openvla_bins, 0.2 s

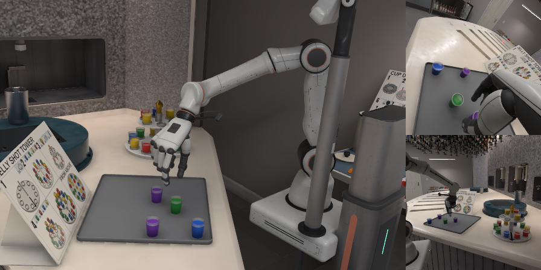R -98 140 1429, -6 94 34, -56 25 -79, 30, tips 21 31 176, 21 102 178, 9 62 105, -14 57 93, -30 55 85. Camera 719, 6 -94 -33

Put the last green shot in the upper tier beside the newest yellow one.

134 146 110 128 115 124 56 128 128 128 128 128 128 128 128 128 128 128 128 128 128 128
